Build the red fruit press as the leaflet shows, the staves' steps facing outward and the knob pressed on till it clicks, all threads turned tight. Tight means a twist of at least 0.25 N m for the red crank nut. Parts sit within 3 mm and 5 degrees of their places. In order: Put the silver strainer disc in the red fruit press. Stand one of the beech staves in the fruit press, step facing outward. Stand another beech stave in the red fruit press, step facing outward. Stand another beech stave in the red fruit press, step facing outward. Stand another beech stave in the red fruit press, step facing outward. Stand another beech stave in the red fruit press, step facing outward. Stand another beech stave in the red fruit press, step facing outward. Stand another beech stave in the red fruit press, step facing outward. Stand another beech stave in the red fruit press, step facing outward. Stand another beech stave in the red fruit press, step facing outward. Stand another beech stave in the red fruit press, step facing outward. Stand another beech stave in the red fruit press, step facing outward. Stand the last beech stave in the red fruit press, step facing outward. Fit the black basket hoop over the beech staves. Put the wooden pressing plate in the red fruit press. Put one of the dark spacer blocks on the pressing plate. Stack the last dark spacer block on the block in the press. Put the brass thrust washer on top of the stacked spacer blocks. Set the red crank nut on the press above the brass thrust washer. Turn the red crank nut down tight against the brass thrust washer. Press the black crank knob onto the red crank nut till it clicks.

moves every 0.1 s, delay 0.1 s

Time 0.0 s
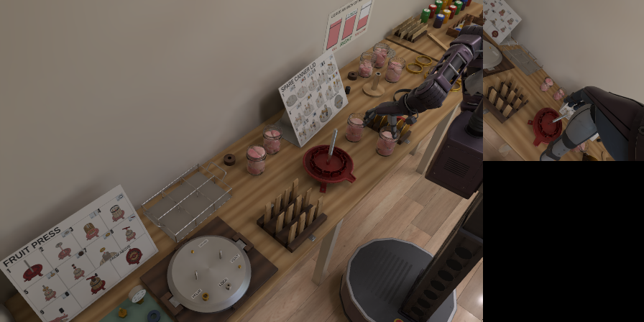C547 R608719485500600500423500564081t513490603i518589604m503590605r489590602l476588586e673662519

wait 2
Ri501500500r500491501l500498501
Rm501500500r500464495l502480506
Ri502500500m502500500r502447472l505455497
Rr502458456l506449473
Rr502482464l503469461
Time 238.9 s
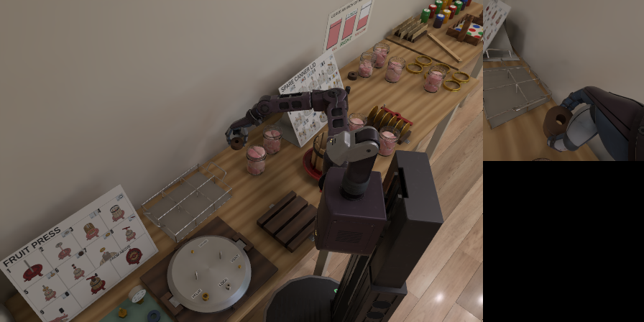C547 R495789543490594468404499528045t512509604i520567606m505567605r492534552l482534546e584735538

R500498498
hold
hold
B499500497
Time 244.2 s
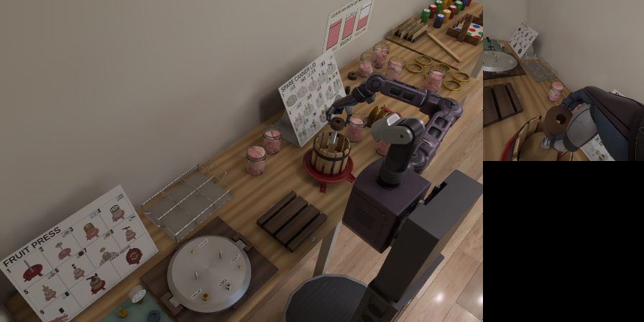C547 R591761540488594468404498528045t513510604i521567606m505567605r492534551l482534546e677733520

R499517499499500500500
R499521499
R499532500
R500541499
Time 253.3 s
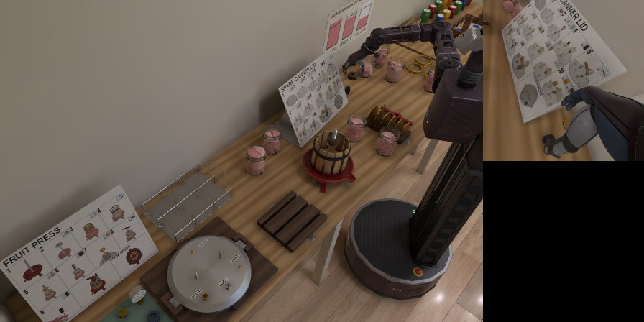C547 R637792665514599498403514518064t513501604i520578605m506578605r492534555l482533550e719734654

R513527553518522493500
R513528554518522493500
R513528554518522494500
R512527553518521494500
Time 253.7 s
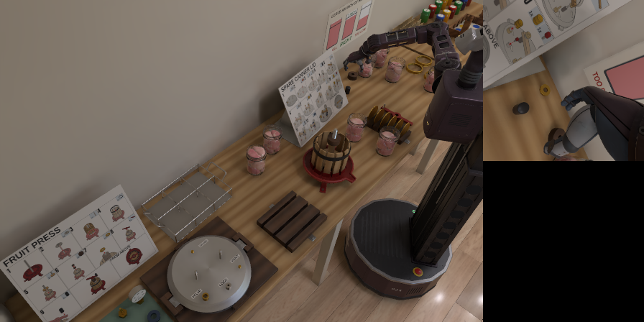C547 R644803688525595516415514551064t513501604i520578605m506578605r492534555l482533550e715736655

R511526550517520494500
R507517532512513496500
hold
hold
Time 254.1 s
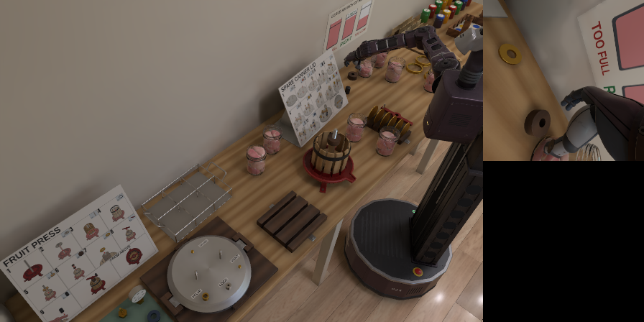C547 R649812706537589526431508572064t513501604i520578605m506578605r492534555l482533550e705741656

hold
hold
R503513501
R506525502
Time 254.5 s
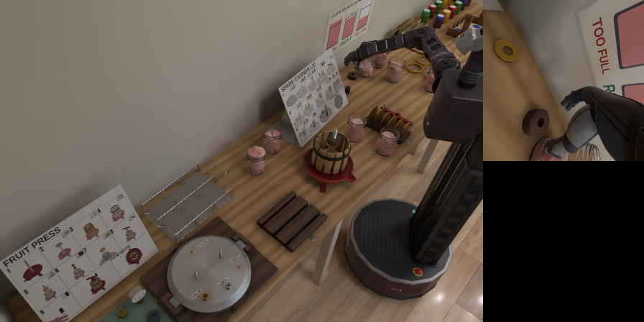C547 R649813708538588528432506573064t513501604i520578605m506578605r492534555l482533550e705741656

R505529501
R502525499e486507500
R501519499e487505500
R499512499500501500500e491505499
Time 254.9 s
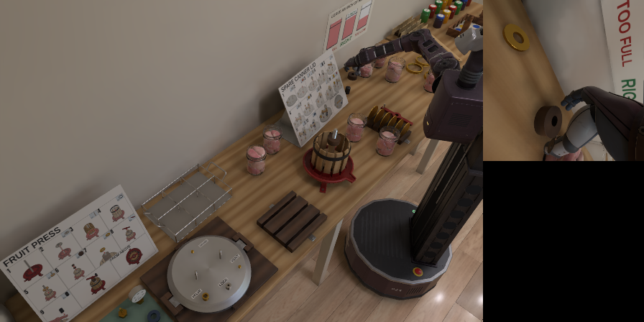C547 R651824708538588528432506573064t513501604i520578605m506578605r492534555l482533550e701744656

R500507498
hold
hold
hold
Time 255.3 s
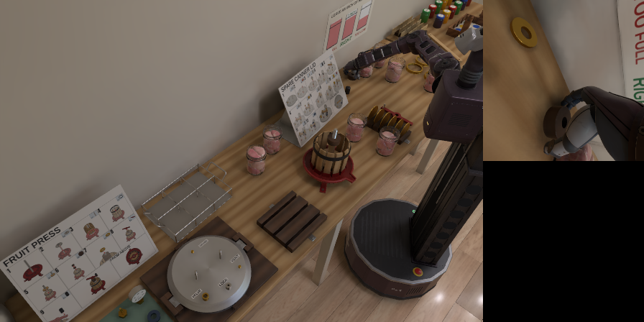C547 R651827708539588527433506574064t513501604i520578605m506578605r492534555l482533550e699746656

Rt500507500i500494500m500495500
hold
Rt500506500i500494500m500495500
Rt500506500i500494500m500495500
Rt500505500i500494500m500495500
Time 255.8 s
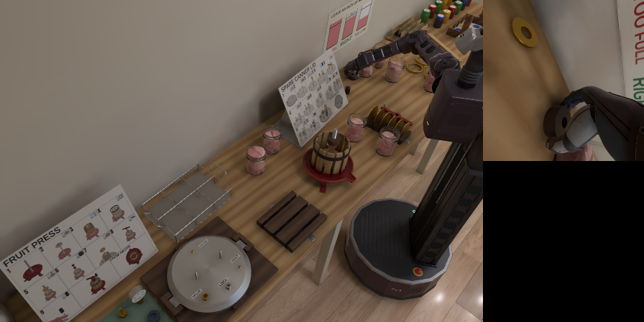C547 R651827708539588527433506574053t513507604i520572605m506573605r492534555l482533550e699746656

Rt500505500i500494500m500495500
Rt500501500i500499500m500499499
Rt500505500i500499500m500499499r500500499l500500499
R500495500r500500498l500500498
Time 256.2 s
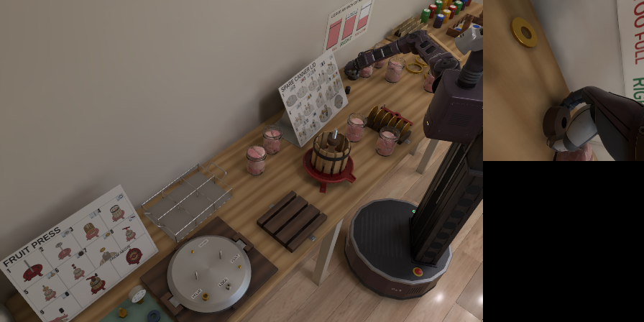C547 R651827708539588527433506574047t513509604i520568605m506569605r492534555l482533550e699746656

R500488500t500506500m500498500r500500497
R500481499t500505500i500498500l500500498
R500477498
R500481499
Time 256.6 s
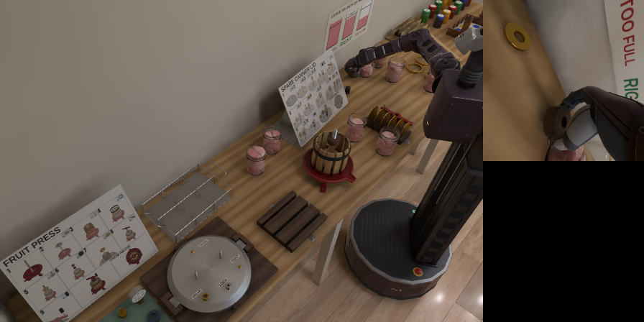C547 R651822708539588527433506574046t513510605i520568605m506570605r492534552l482533548e701744656

R500489499
Ri499497500m500497500r500501499l500501499
hold
hold
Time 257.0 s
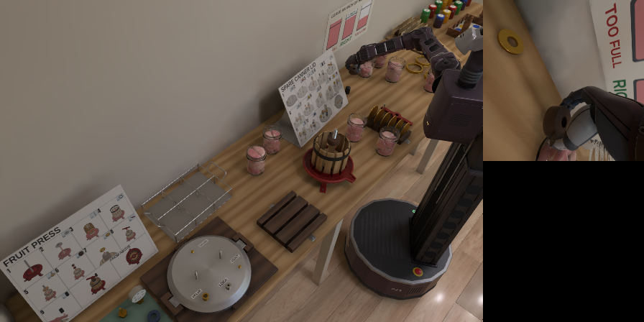C547 R651818708539588527433506574046t513510605i520568605m506570605r492534552l482533547e703742656

R499474499
R499448499
R500433498
R499435495500499500500
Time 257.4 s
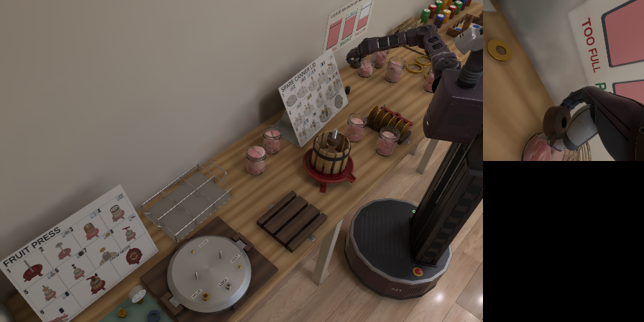C547 R651809708538588527433506574046t513510605i520568605m506569605r492535551l482534546e707739656

R491446481500494500500
R482459464500490499500
R475473451500486499500
R472480444500484500500
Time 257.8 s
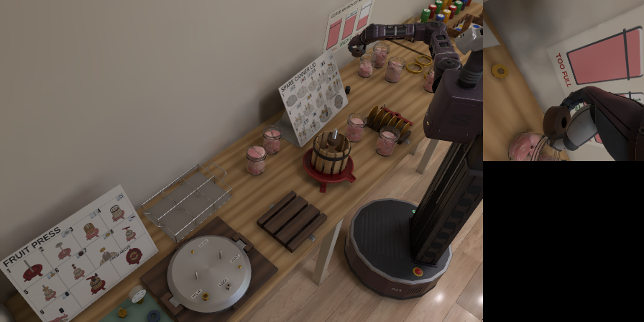C547 R646785699536588531426506567046t513510605i520568605m506569605r492535551l482534546e713735656

R471484441500483500500
R471486443500484500500
R476489452499487500500
R481492463499490500500
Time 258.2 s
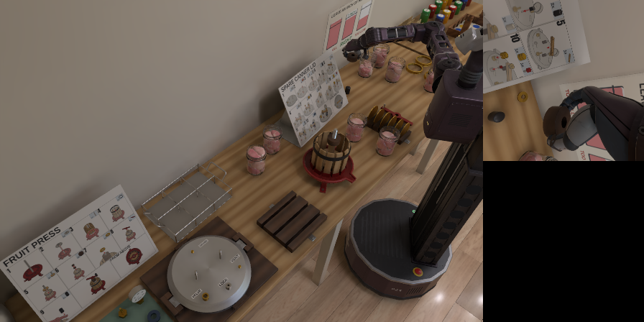C547 R634778677528588539413506549046t513510605i520568605m506569605r492535551l482534546e711735656

R484493469499492500500
R485493470500492500500
R481490461500489500500
R475485450500486500500
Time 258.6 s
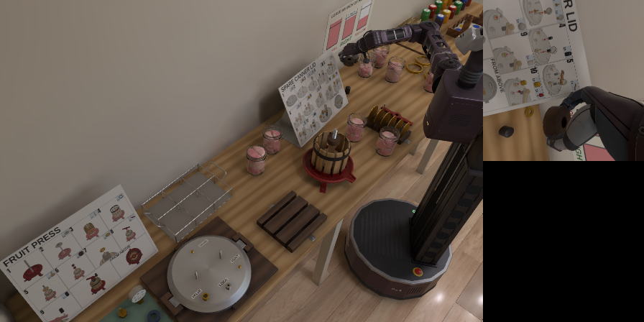C547 R628775664522588542407506537046t513510605i520568605m506569605r492535551l482534546e705735657

R471483443500484500500e466469497
R471483441500483499500e463467494
R472484442500483500500e462468490
R472484443499484500500e461467486
